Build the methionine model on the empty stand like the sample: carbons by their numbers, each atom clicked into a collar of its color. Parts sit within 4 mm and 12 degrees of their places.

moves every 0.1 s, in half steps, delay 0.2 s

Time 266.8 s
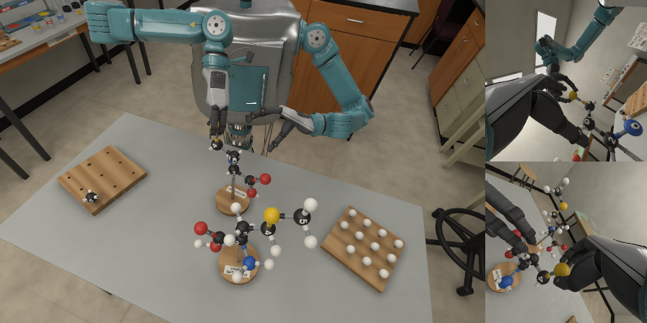C550 R492606374487599494506494400028t515525625i524568625m506568626e424563415 L522616377419550469557580482096t515512623i524395624m506395626e617637435

hold
hold
hold
hold
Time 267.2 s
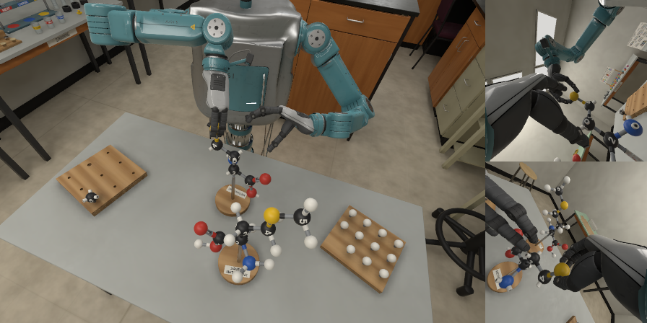C550 R492607374487599494506495400028t515525625i524568625m506568626e424564415 L522616377419550469557580482096t515512623i524395624m506395626e617637435

Rt500503499i500499500m500498499 L498506496503496502500
Rt499500500i500499500m500499500 L497510493506490502500
Rt500499500i500501500m500501500 L494516491507484500500
Rt500499500i500502500m500502500 L491520489509482501500
Rt500498500i500503500m500503500 L487526484509480504500
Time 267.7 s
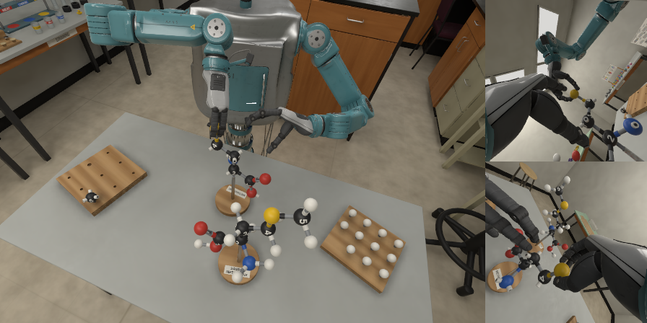C550 R492607373487599494506495400030t515524625i524568625m506568626e424564415 L522617376420551467557581487096t515512623i524395624m506395626e617638436

Rt500497500i500503500m500503500 L484532481508478506500
Rt500494500i500506500m500507500 L481534482508476510500
R499498502t500496500i500504500m500505500 L480532484506474512500e495512514
R501486503i500503500m500503499 L479528488504474515500e494512513
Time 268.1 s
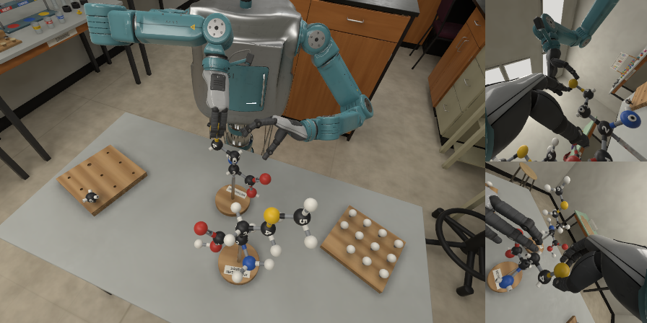C550 R492607373487599494506495400036t515521625i524572625m506572626e424564415 L519623373424551459555583500096t515512623i524395624m506395626e617639438

R503472502 L477520494502476518500e488518514
R504466501500498500500 L475510505500478522500e478528521
R500464500502496501500 L474500513497480522500e464542531
R488464499506488502500 L473488525495484525500e432570555
